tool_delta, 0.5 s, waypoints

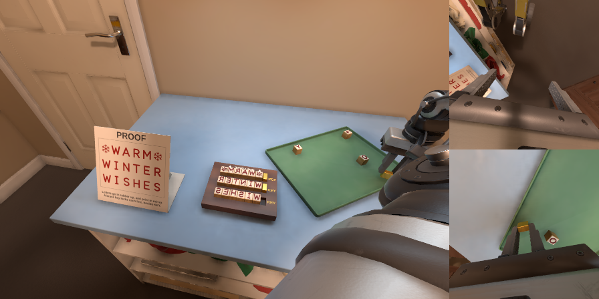R 464 430 375, 0 100 0, -89 0 46, 21. L -298 198 -5, 0 100 0, -79 0 -61, 110. Base. Head -37 43. Camera 475, 0 68 73, 100 0 0

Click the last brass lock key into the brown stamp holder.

R532536464500500519491 L500500500 B500500500
